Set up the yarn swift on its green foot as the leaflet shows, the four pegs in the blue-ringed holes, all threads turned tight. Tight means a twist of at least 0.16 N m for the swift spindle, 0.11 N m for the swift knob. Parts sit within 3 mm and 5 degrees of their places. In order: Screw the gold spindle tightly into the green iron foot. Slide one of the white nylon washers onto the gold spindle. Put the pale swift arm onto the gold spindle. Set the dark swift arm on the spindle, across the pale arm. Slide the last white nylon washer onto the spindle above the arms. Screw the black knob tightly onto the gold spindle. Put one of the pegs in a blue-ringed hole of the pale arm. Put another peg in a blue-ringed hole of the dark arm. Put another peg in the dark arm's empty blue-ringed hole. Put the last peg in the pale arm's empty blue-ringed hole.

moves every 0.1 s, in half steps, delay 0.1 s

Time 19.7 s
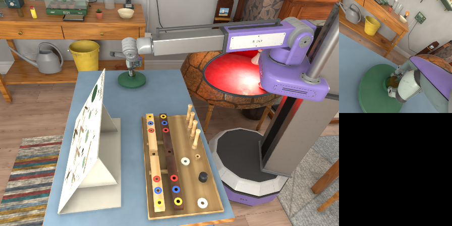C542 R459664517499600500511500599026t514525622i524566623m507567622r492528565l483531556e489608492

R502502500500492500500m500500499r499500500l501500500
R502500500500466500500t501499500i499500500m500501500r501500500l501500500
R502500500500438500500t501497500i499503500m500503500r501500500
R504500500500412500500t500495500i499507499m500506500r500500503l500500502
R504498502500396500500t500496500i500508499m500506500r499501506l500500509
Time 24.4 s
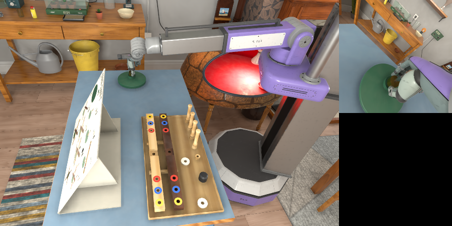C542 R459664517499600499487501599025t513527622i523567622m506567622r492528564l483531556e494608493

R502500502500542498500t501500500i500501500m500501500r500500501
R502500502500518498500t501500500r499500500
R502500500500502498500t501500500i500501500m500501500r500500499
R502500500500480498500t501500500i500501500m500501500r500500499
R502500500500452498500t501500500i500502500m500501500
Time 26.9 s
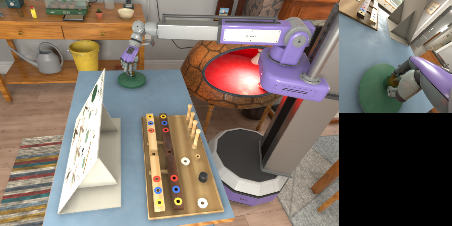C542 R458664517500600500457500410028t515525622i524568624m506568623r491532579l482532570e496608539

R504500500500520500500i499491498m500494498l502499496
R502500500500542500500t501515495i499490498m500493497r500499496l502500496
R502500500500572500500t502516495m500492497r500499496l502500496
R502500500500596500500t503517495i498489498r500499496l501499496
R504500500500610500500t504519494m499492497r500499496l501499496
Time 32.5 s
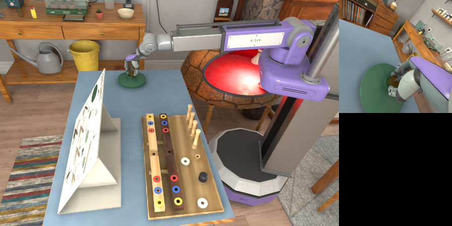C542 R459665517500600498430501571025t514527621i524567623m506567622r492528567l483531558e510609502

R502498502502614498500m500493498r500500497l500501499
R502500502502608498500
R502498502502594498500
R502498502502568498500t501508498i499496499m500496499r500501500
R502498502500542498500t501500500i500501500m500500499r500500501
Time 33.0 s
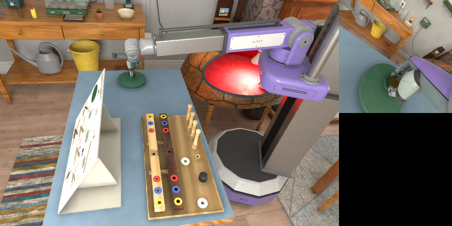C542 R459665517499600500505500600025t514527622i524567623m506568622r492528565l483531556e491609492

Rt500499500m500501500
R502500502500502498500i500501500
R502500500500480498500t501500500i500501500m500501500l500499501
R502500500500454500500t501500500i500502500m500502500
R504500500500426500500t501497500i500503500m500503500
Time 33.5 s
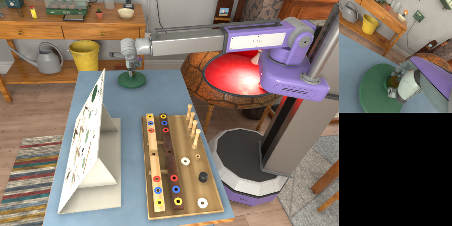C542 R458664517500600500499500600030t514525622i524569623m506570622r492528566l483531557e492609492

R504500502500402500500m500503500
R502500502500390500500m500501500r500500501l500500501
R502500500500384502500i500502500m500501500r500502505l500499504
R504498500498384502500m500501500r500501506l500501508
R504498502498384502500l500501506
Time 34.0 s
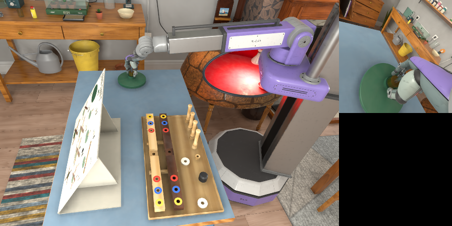C542 R459665517502600500421501561035t515522622i524572623m506572622r492529570l483530561e512609504

R504498504498384504500i500501500r499502506l500501506
R502498504498384504500r499502505l500500502
R502496504498384504500r499502505l500500502
R500496504498384502500l500501502
R500496504496386502500l500501505
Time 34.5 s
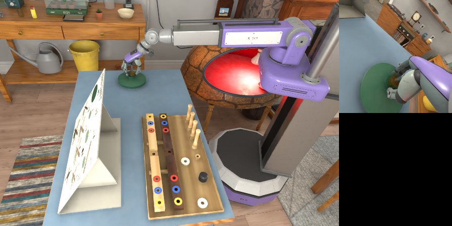C542 R459665517501600502406502467036t515522622i524573623m506573622r491531578l483531566e513609526

R500498502496384502500
R500498502496398502500t500503500i500498500m500498500
R502498502496420500500t500505500i500497500m500496500
R502498502498450498500
R502498502498476500500t500504500i500497500m500496500l500501501
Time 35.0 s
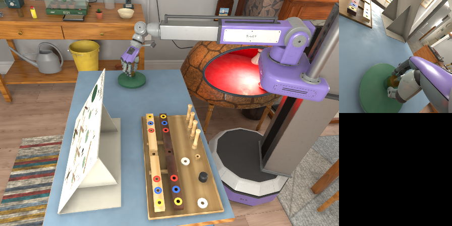C542 R459664517500600501455501411030t515525622i524571623m506570622r491531579l482532570e497608539

Rt500501500i500497500m500496500
R502500500t500499500i500497500
Ri500497500m500501500
Rt500504499i499500500m500499500
Rt501512497i499498500m500496499r500499496l500500498
R502500502500510500500t501515496i499495499m500493498l501499496
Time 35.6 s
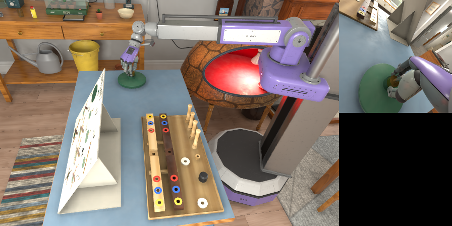C542 R458664517500600500457500410027t515526622i524569623m506568623r491531579l482532570e496609539

R502500502500530500500t501511497m500495498r500499496
R502500500500558500500t501512497i499494499m499494498r501499496l502499496
R502500500500586500500r501499496l502500496
R502500500500606500500m500493498r500499496l501500496
R502500500500614500500t502515496i499494499r500499496l501499496
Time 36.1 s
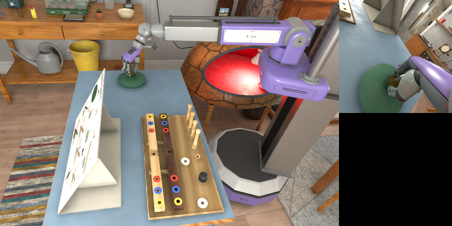C542 R459664517501600500417501445026t515527622i523568623m506567623r492530573l484531563e509609532

R502500500502614502500t502516495i499492498m500492497r500499496l500499496
R502500500502614502500t502517494m499491497r500499496
R502500500502614502500r500499496l500500498
R502500500502614500500r500499496l500501498
R500500500504616500500
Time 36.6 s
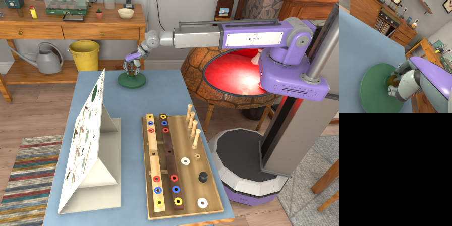C542 R459664517501600498408501538025t514528621i524568623m506567623r492528568l484531558e515609511

R500500502504616500500
R500500502504616500500t503516495r500500497
R500500502502614500500
R500500502502608498500
R502500502502592498500
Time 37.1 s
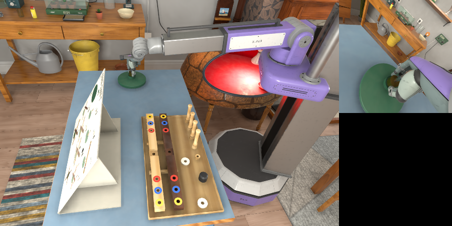C542 R459665517499600499479501598025t514527622i524567622m505567622r492528565l483531557e498609494

R502500502502570498500t502509498i500497500m500496499r500500499
R502500502500542498500t500501500i500501500m500501500r500500501
R502500502500520498500t500499500r500500501
R502500502500504498500i500501500m500501500r499500500
R502500502500480498500t501500500i500501500m500501500r500500499
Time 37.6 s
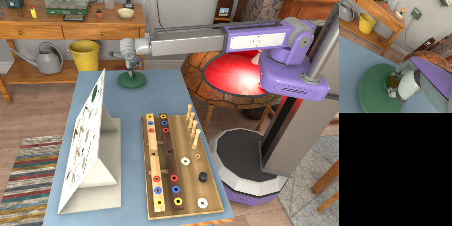C542 R459664517500600500513500599028t513525622i524568623m505568623r492528566l483531557e488609492

R502500500500452500500t501500500i500502500
R502500500500426500500t501497500i500503500m500503500
R502500500500402500500t500497499i500502500
R504500502500388500500
R504498502500384502500t500499500i500501500m500502500r500501504l500500502
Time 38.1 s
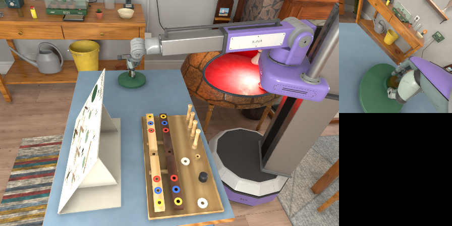C542 R458665517501600500450501587034t514522621i524571623m505571623r492528566l483531557e504609497

R504498502498384502500t501500500i500502500m501502500r500501505l499500509
R504498500498384502500t501500501r500500506l499500506
R504498502498384502500r499502506l499501509
R502498504498386504500m500501500r499502505
R500498504498386504500r499502505l500501506
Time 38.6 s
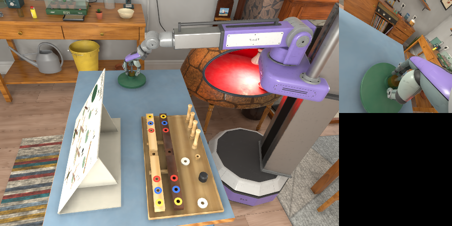C542 R459665517502600501400502506037t515522622i524573623m506573623r492530575l482532567e515609518

R500498504498386504500
R500498504496384502500r500501502
R502498502496382500500
R500496502496394500500t500504500i500499500m500497500l500500501
R500496502496420500500t500506500i500497500m500495500
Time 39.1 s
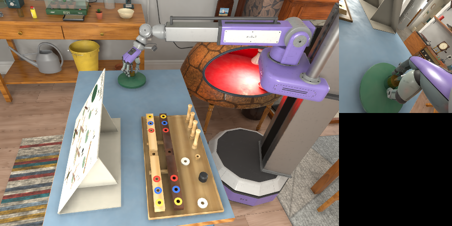C542 R459665517500600501438501422036t515522622i524573623m506573623r491531579l482532570e502609536

R502498502496450500500
R502500502498476500500t500505500i500497500m500495500
R502500500t500500499i500497500m500495500
Ri500497500m501500500
Ri500497500
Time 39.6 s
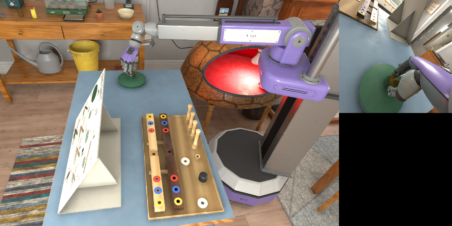C542 R458665517500600500457500409028t515525622i524568623m507568623r491531579l482532570e496609539

Rt500501500i500501500m500498499
R504500502500502500500t501508499i499499500m499494499r500500498l501500499
R502500502500508500500t501514497i499496499m499491498r500499496l501499496
R502500500500522500500t501510497m500493498l502499496
R502500500500542500500t501511497i500495499m500493497r500499496l502499496
R502500500500572500500t501512496i499495499m500493497r500499496l502500496
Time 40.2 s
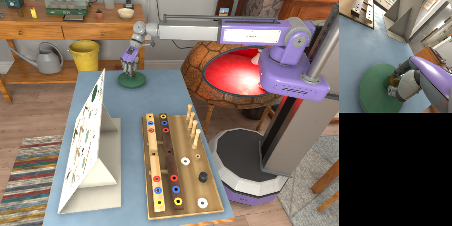C542 R458665517500600500444500417026t515527622i524568623m507567623r492531575l483531566e500609538

R502500500500596500500t501513496i499495499m499492497r500499496l501499496
R504500500500610502500t502515495i499494499r500499496l501499496
R504500500502614502500t502517495i499493499m499491497r500499496l500499496
R502500500502616502500m500490497r500499496
R502500500502612502500r500499496
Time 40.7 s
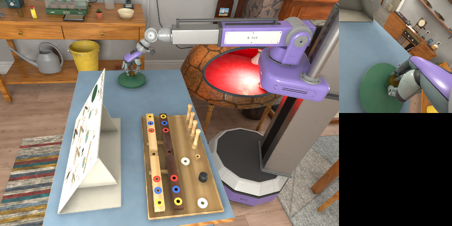C542 R459665517501600499400501492025t515528621i523568623m506567623r492529570l484530560e515609522

R500500500502614502500i499492498r500499496l500501499
R500500500502612500500
R500500500502614500500r500500496l500501499
R500500500504614500500
R500500500504616500500
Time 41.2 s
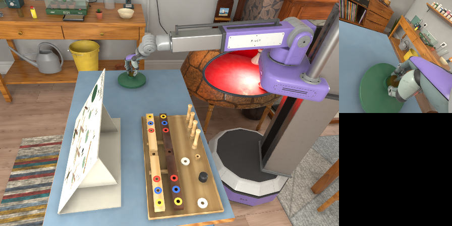C542 R459665517500600499437501577025t514527622i524567622m506566623r492528566l483531557e509609500

R500500500502614498500
R500498500502602498500
R500498502502582498500t502513496i499495499m500493497
R502500502502556498500t501505499i500498500m500498499r500500499
R502498502500530498500t501500500i500501500m500501500r500500501
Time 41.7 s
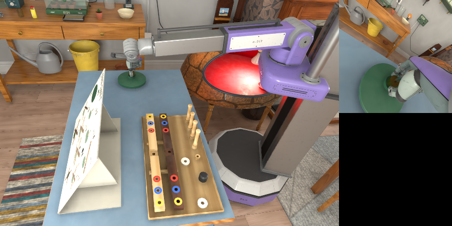C542 R459665517499600500509500600026t513526622i523567622m506567623r492528565l483531557e490609492

Rt501500500r499500500
R502500502500492500500t501499500i500501500m500501500r500500499
R502500500500466500500i500501500r500500499
R502500500500438500500t501498500i500503500m500503500
R502500500500414500500t501497500i500503500m500503500
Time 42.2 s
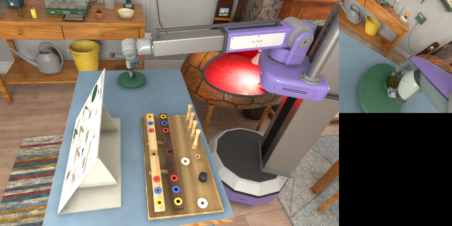C542 R458665517500600500492500600030t514524622i524569623m506569623r492528566l483531557e494609492

R502500502500396500500i500502500
R504500500500386502500m500503500r500500503l500500502
R504500500500386502500i500501500l500499505
R504498502498386502500r499502506l500501508
R502498502498386502500i500502500r499502506l500501506
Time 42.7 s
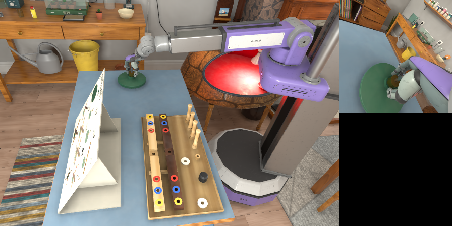C542 R459665517502600500415501552036t515522622i524572623m506573623r492529570l483530561e513609506

R502498504498384504500r500501505l500501504
R502498504498386504500r500501503l500501507
R502496504498384502500r500501503
R502496502496384502500r500501503
R500498502496384502500l500501502
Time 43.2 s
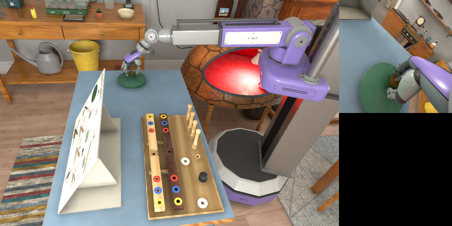C542 R459665517501600502409502458037t515522622i524573623m506573623r492531578l482532569e511609528

R500498502496388502500t500502500m500498500
R500498502496408500500t500505500i500497501m500494500l500501501
R502498502496434500500t500505500
R502498502498464500500t500505500i500496500m500494500
Rt500499500i500494500m500494500
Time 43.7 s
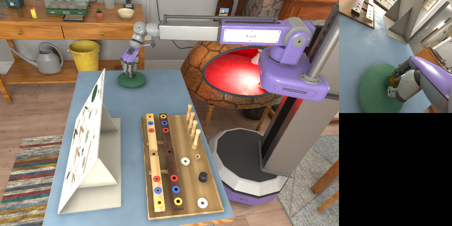C542 R459665517499600500456500410029t515526622i524570623m506568623r492531578l482532570e497609539

Rt500499500i500492500m500499500
Rm500500499
Rt501509498i499495499m500495498r500500499
R504500502500510500500t501517495i499492498m500490497r500499496l501499497
R504500502500528500500t502525491i498488496m500487495l501499496
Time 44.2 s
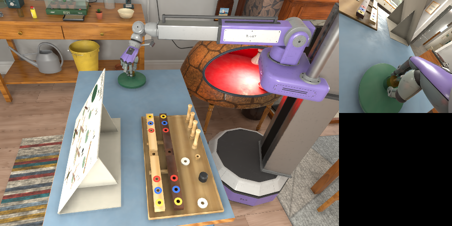C542 R458665517500600500455500411026t515526622i524567623m506566623r492531578l482532570e497609539

R504500502500552500500t502517494i498490497m500490496r500499496l502499496
R502500502500574500500t503519494i498489497m499488496r500499496l502499496
R502500502500588500500t503521493i498488497m499487495r500499496l501499496
R504500502500594500500t503523492i498486497m499486495r500499496l501499496
R504500500500596502500r500499496l501499496
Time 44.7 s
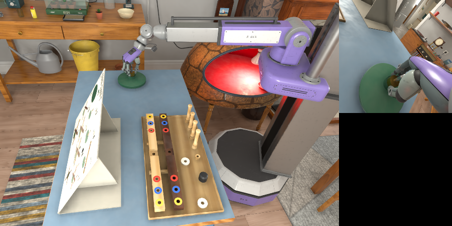C542 R459665517501600500412501453025t515527622i524567623m506566623r492529572l484530563e510609530

R504500500502596502500r500499496
R502500500502588502500r500499496l500500498
R502500502502576500500r500499496l500501498
R502498502500554500500
R502498500502528502500r500500496l500501499
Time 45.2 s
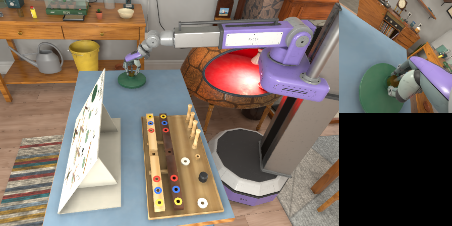C542 R459665517500600499402500520024t515527622i524566623m506566623r492528567l483530558e516609515

Rt502520493i498489497m500489496l500501499
Rt502517495i498491498m500491497
Rr500501498
Rr500501498
Ri499490498
hold
R502500500498500500500
hold
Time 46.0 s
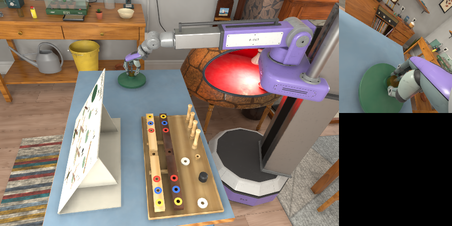C542 R459665517500600500403500523025t515526622i524566623m506566623r492529564l483531556e516609514

hold
R502498500500514500500t502520493i498489497m499489495
R502498500500530500500t503523492i498488497m499487495
R502498500500538500500i498487497
R502498500500540500500t504526490i498486496m500486494
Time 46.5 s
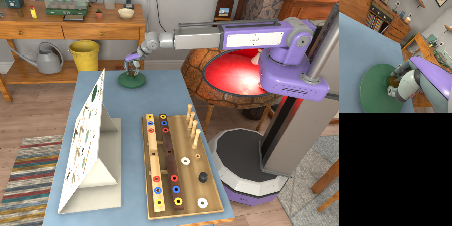C542 R458665517500600500408500538024t514527622i524566623m505566623r492529564l483531556e515609510

R502498500500540500500t504529488i497484495m500484493
R502498500502540500500t505532486i497483495m500483492
R502498500502540500500
R504498500500538500500
R502498500500538500500
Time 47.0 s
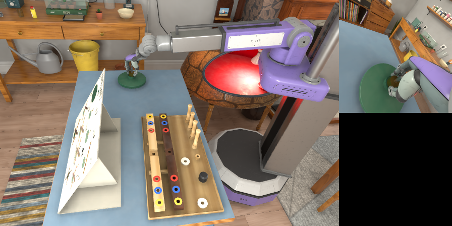C542 R459665517500600500426500567024t513527622i524566623m507566623r492529564l483531556e511609503

R502498500500540500500
R502498500500540500500
R504498500500540500500
R504498502500540500500t510531486m498480491
R504498502500538498500
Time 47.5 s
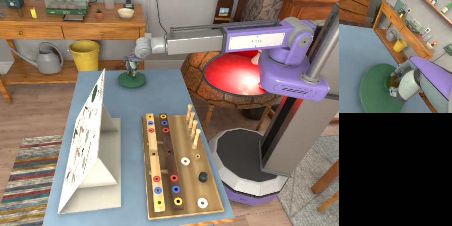C542 R458665517499600500452500588023t510528621i524565623m507567623r492529564l483531556e505609497

R504498502500540498500t512531486
R504498500500538500500
R504498500500530500500t513531486i496483495m500481492
R504498500500522500500
R504498500500516498500
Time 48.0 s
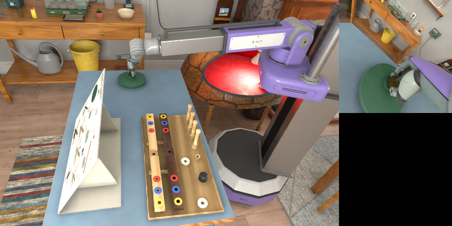C542 R458665517499600500477500597023t510528621i525565623m505566623r492529564l483531556e498609493

R504498500500514498500t515531486
R502500502500496500500
hold
Rt517532485m500482492
R502500500
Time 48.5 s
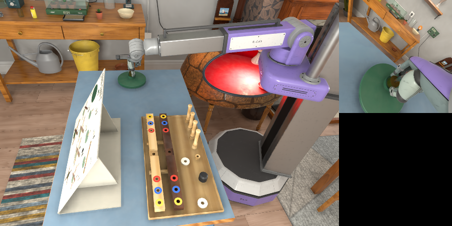C542 R459665517500600500477500597023t511528621i524565623m506566623r492529564l483531556e498609493

hold
Rt510521493i498489497m499489496
Rt502504499i500498499m499498499r500500499
Rt500499500i500501500m500501500r501500500
Rr499500500
Rt501499500i499501500m500501500r499500500
hold
R502494500t501496500i500504500m500504500
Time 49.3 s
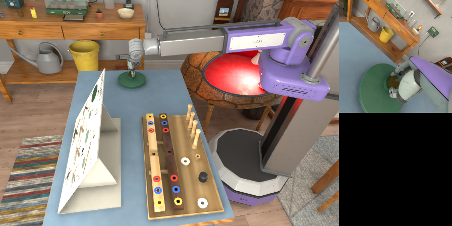C542 R459665517500600500477500597028t510525622i525568623m506568623r492529565l483531557e498609493

R502480500t503493500i500509500m500508499r500500504l499501504
R502460500t504492500i499510500m501508500r500499506l500500508
R504442500t503496500i499506500r499501509l500500510
R504432500t502499500l500500506
R502438502
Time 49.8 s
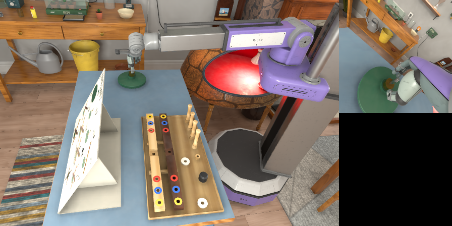C542 R459654517500600500477500597044t514518622i524577623m506577623r492529574l482531566e499600493

R502454502i500499500r500501503l500501502
R502478502l500501502
R502492500r500501502l500501502
Rr500501502l500500504
Rl500500503
Rl500500501
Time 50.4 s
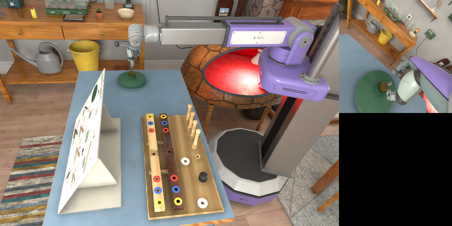C542 R459648517500600500477500597043t514518622i524576623m506577623r491531578l482532570e498595493

Rt501498501i500503500m500498499
Rt501491502i498511500m499486494
Rt500481502i495520498m499471482
Rt500477500i493523496m499468475l500500501
Rt500480498i496517496m499476475
Rm500487482
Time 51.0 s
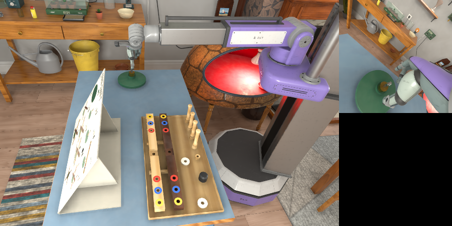C542 R459648517500600500477500597062t515495623i518600620m505543599r491531578l482532570e498595493

Ri498503499m501494489
Rm501497493
R502500500500500502500t500502500i498499500
R509496489499500506500t500505500i499496501
R519492472499498512500t500509500i499493502
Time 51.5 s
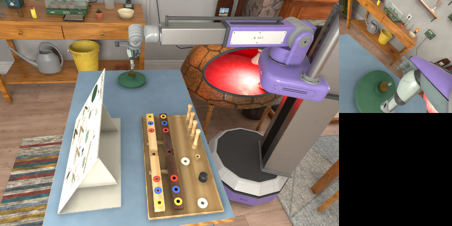C542 R459648517498600500477499597062t515492622i516602619m506537587r491531578l481532570e499595493

R536490446498496522500t500510500i500491502
R548490427497494530500t500510499i500493502
R556492410496494534500t500511493i500493501
R561492400494494534500t500511487i499492494
R564496394493492529500t500509487i499490489
